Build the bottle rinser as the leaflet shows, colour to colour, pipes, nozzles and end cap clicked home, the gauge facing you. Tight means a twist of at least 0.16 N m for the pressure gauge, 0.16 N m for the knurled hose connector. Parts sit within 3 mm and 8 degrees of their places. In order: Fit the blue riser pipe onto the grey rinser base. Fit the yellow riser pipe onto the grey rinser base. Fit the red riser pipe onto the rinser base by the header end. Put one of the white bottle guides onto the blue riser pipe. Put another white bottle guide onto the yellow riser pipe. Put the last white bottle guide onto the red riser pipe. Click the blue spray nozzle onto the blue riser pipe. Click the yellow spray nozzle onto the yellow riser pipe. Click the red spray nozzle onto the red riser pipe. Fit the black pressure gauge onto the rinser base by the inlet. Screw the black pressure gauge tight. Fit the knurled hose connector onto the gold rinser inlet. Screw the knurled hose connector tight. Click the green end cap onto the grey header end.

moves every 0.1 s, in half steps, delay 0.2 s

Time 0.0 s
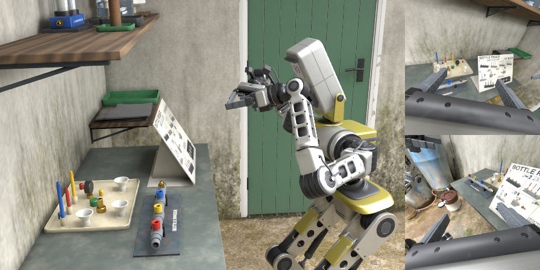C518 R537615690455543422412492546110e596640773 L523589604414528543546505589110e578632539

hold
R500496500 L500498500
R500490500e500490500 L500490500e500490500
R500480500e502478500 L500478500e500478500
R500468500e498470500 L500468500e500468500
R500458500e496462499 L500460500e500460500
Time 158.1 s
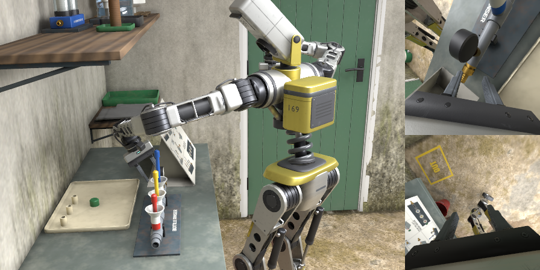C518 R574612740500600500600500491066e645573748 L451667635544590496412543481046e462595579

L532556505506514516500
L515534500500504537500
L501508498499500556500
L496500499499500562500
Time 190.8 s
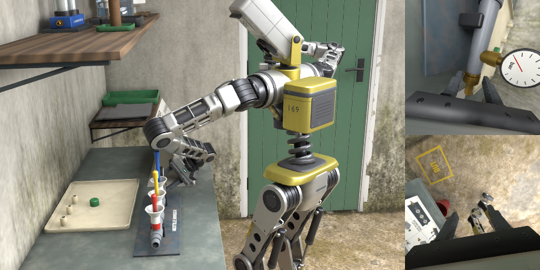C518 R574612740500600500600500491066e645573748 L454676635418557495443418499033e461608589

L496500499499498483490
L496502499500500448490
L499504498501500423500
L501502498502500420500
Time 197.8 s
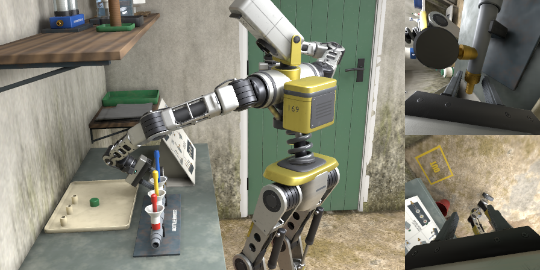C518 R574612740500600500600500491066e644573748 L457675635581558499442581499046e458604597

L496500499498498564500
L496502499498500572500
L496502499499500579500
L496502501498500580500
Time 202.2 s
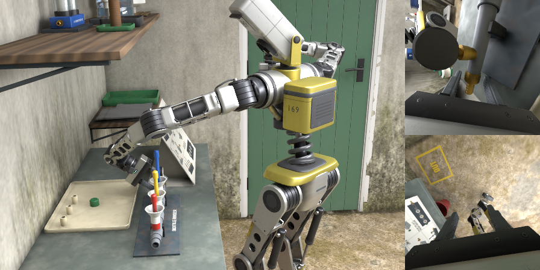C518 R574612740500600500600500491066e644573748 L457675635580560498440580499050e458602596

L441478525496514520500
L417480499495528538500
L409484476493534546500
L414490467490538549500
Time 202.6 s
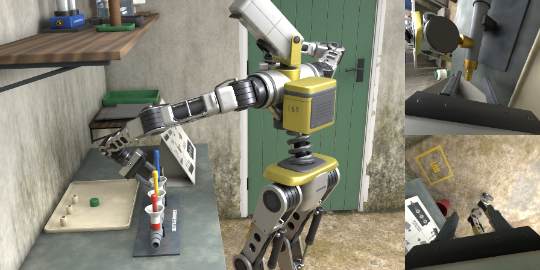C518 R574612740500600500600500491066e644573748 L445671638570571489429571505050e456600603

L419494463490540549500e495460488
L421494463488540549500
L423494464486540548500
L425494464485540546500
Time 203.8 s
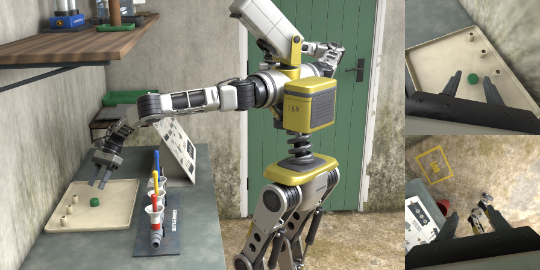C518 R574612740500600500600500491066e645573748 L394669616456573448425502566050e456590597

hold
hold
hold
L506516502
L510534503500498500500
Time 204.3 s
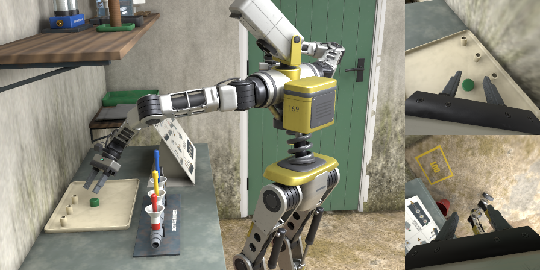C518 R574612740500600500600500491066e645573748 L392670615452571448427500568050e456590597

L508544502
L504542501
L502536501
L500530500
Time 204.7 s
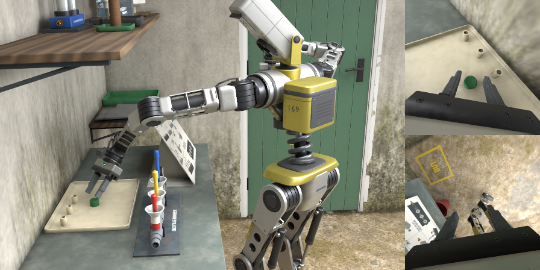C518 R574612740500600500600500491066e645573748 L394677616453571448426500567050e456595601

L500516500
hold
L500500500
L500500500
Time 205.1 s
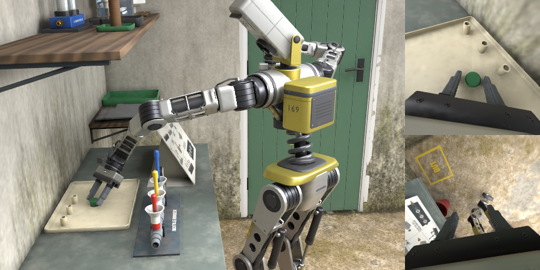C518 R574612740500600500600500491066e644573748 L394682616453571448426500567050e456597602

L500500500499500502460
L500500500499500502460
L500500500500500500462
hold
L500496500
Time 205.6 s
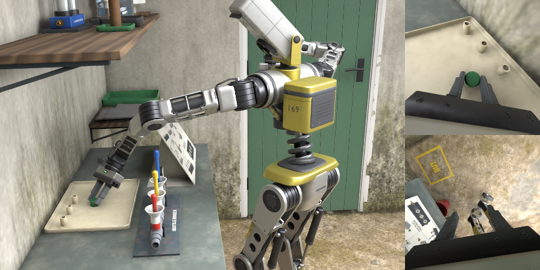C518 R574612740500600500600500491066e645573748 L394682616452570448426500567033e456597602

L500474500
L500446500
L500420500
L500408500e503452461
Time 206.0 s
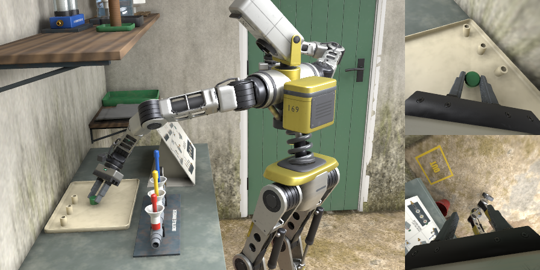C518 R574612740500600500600500491066e644573748 L394676616452571448426500568033e456594599

L498402499
L498402499
L500402500
L500402500
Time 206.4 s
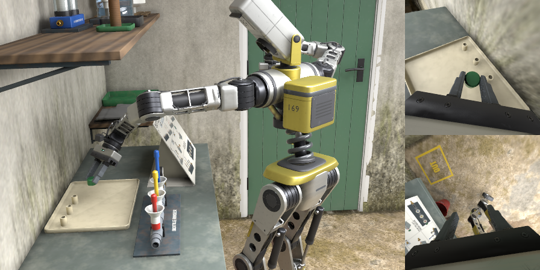C518 R574612740500600500600500491066e645573748 L394655616452571448426500568033e457585591

L498402499
L498408499
L500444500
L500482500
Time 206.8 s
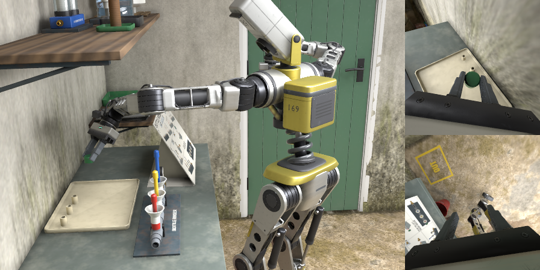C518 R574612740500600500600500491066e645573748 L394634616452571448426500568033e458580585

hold
hold
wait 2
B500500503
B500500510
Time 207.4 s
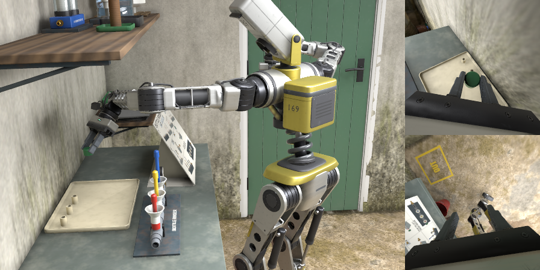C518 R574612740500600500600500491066e645573748 L394632616452571448426500567033e458579585

B500500520
R498500499 B500500531
L501500498 B500500542
L501500496 B500500551
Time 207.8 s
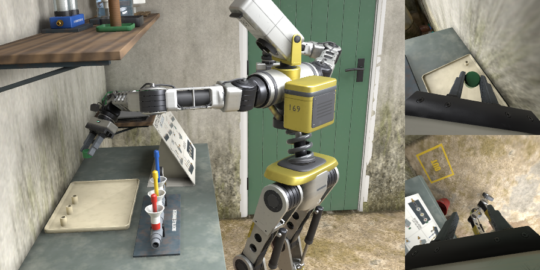C518 R569612740500600500600500497066e638573752 L395632606455571445422500563033e461579579

B500500559
L499500497 B500500566
R498500499 B500500571
B500500575
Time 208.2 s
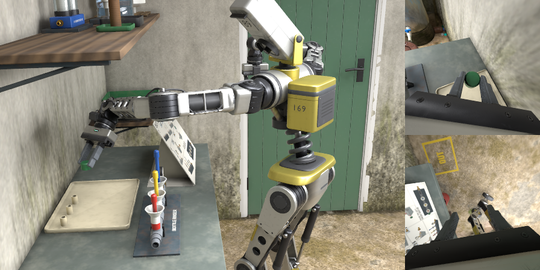C518 R550612736500600500599500514066e617573761 L403632573465571438413500549033e473579558

B500500578
B500500579
B500500578
B500500576
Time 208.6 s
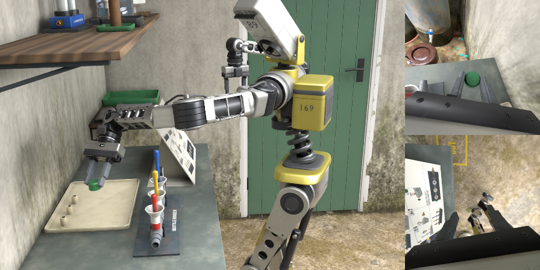C518 R528612727500600500593500537066e586572766 L423632534481571432404500527033e494579536

B500500572
B500500567
B500500561
B500500553
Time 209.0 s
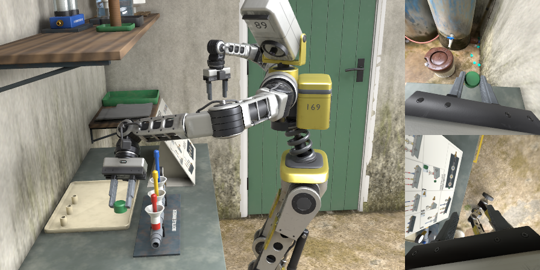C518 R509612713500600500583500556066e558572764 L449632502496571429400500505033e518579520

B500500544
R501500502 L499500503 B500500534
B500500524
R501500502 B500500514
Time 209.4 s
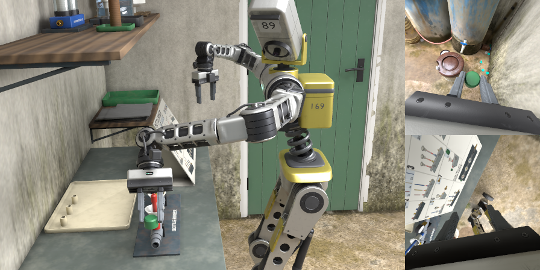C518 R499612703500600500574500567066e540572760 L469632486506571429400500491033e535579513

R501500502 L496500502
hold
hold
hold
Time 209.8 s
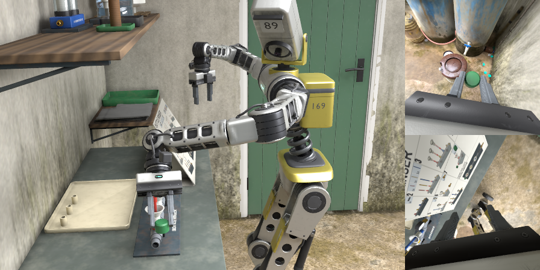C518 R498612701500600500572500569066e537573759 L472632483508571430401500489033e537579512

hold
E493500
E472500
E440500
E406500
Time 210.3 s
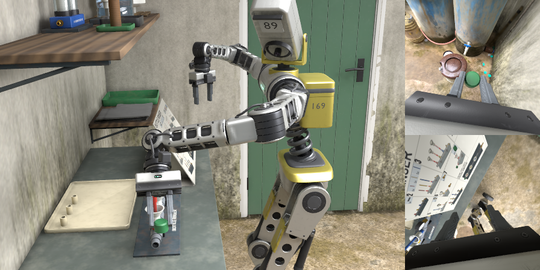C518 R498612701500600500572500569066e537573759 L472632483508571430401500489033e537579512

E380500
E369500
E373501
E392501
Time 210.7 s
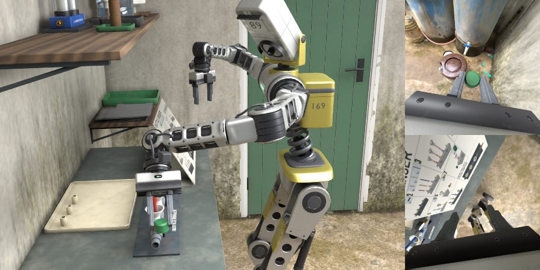C518 R498612701500600500572500569066e537573759 L472632483508571430401500489033e537579512

E425500
hold
hold
hold
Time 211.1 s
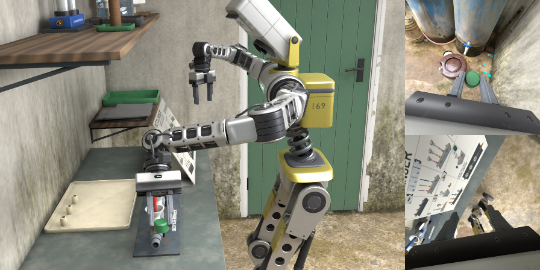C518 R498612701500600500572500569066e537573759 L472632483508571430401500489033e537579512

hold
hold
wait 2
L481480493506502501500
L458460486512504503500
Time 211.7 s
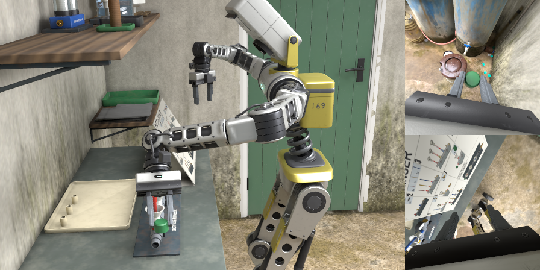C518 R498612701500600500572500569066e537573759 L472632483508571430401500489033e537579512

L429466487527508508500
L407488494540512514500
L404524508549514518500
L414554525555516519500
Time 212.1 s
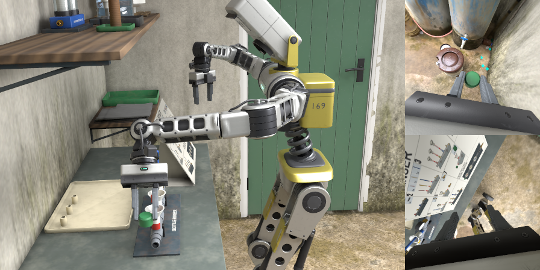C518 R498612701500600500572500569066e537573759 L458626481501583444400496494033e529577516

L440576537557518520500
L462586547557518522500
L486588552557518522500
L501584556557518522500
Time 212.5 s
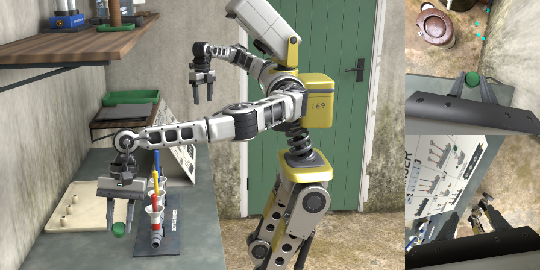C518 R498612701500600500572500569066e537573759 L444641488483597484401483502033e521584521

L513580557559516520500
L523576559559516520500
L534574564557516522500
L544570566557516522500
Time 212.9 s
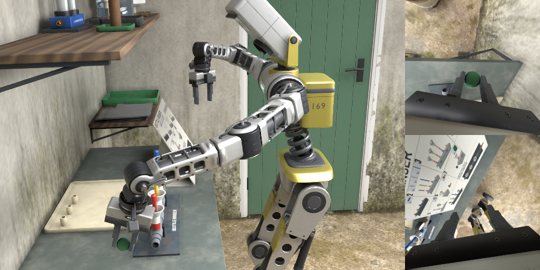C518 R498612701500600500572500569066e538573759 L446658501469591528406467503033e525595520

L549564569553516521500
L550556574545514517500
L542542566532508512500
L531528553517504506500
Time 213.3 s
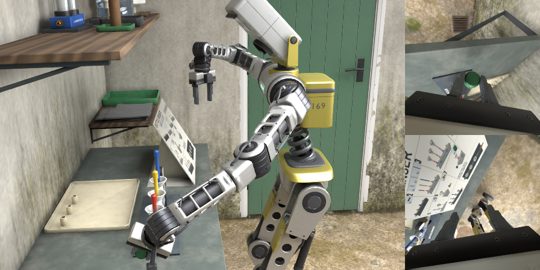C518 R497612701500600500572500569066e538573759 L455672516462568563412453498033e532608519

L515514530508502502500e526514494
L506504510502502500500e508510500
hold
L500500500
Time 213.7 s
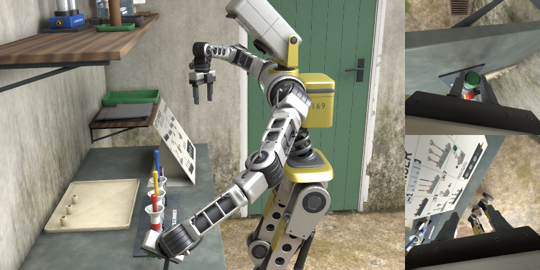C518 R498612701500600500572500569066e537573759 L459676523461561569413450495033e537612518

hold
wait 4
L500500508498500500500
L502498517496498499500
L504498517496498499500
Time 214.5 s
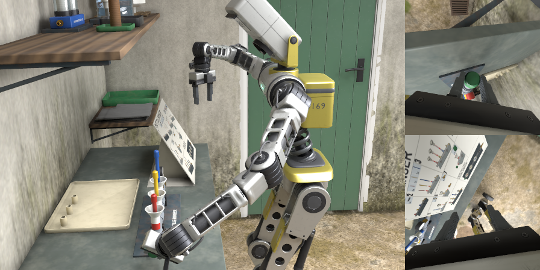C518 R498612701500600500572500569066e537573759 L459676523461562569413450496033e538612518

L504498519
L501500521
L500500518
L499500512
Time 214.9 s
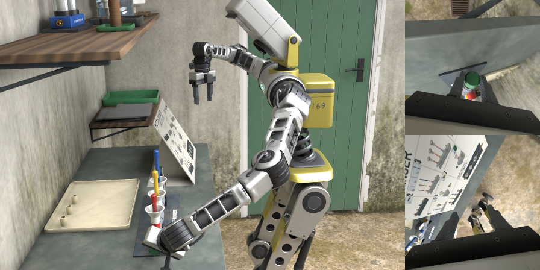C518 R498612701500600500572500569066e537573759 L460676527461563567413451496033e542610515

hold
hold
hold
L501500506
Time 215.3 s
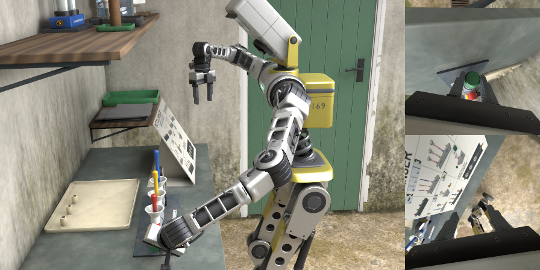C518 R498612701500600500572500569066e537573759 L460676529461563567413451496033e542610515

L499500512
L499500514
L499500514
L500500518
L498500524
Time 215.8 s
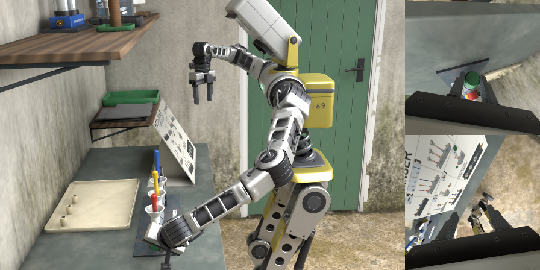C518 R498612701500600500572500569066e537573759 L460676531461563567413451496033e543610515

hold
L499500522502504500500
L498500524
hold
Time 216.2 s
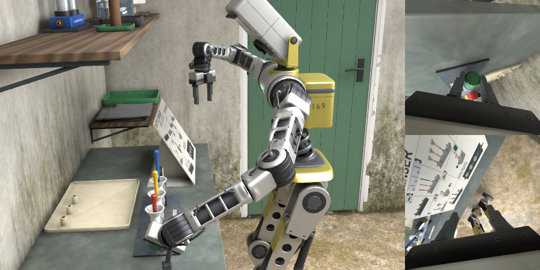C518 R498612701500600500572500569066e537573759 L460676531460564566413451496033e544609514

L499500522
L500500508
L501500496
L499500494
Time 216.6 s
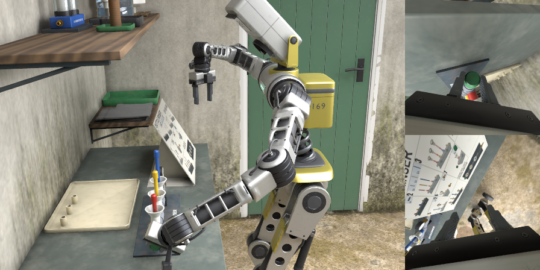C518 R498612701500600500572500569066e537573759 L460676531461564566413451496033e544609514

L499500494
hold
hold
L499500494498500501540
L499500494498500501540
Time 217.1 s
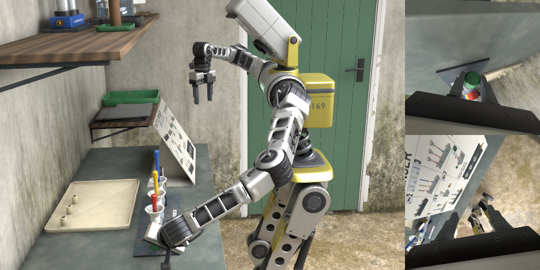C518 R498612701500600500572500569066e538573759 L460676531461563567413451496033e543610515

L500500498500500500532
hold
hold
hold
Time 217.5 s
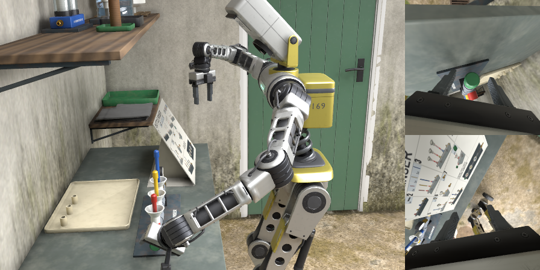C518 R498612701500600500572500569066e537573759 L460676530461563567413450496085e543610515

L500498498
L509484488
L519468474
L528452459
L532440452
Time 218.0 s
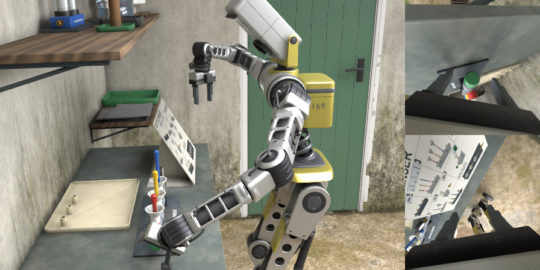C518 R497612701500600500572500569066e537573759 L461673529461563567413450496085e545608513

L529432449
L526434453
L522444460
L517460471
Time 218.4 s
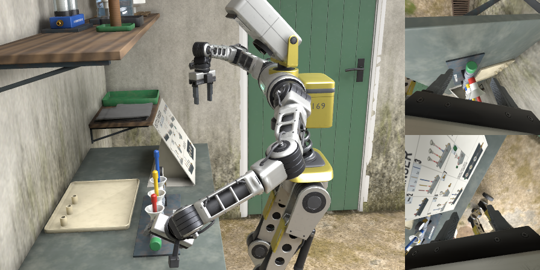C518 R498612701500600500572500569066e537573759 L467660518461564567413450496085e551599509

L508478483
hold
hold
hold
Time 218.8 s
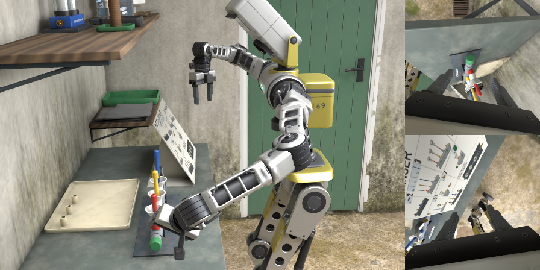C518 R498612701500600500572500569066e537573759 L470653513461563567413450496085e553597508

hold
hold
hold
hold
